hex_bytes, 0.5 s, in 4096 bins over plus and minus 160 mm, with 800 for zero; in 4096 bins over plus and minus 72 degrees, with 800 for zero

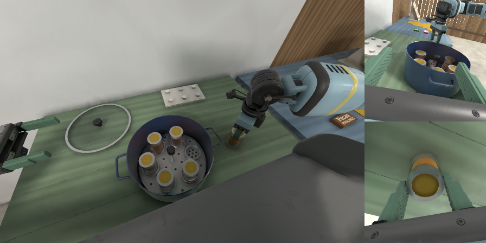R 219 420 283, 0 100 0, 60 0 80, 51. L -337 279 173, 93 0 35, 35 1 -93, 95. Base. Camera 503, 0 78 62, 100 0 0

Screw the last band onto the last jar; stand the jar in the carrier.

8017FF8058017FCE9DA3C800800800800800800232800800800
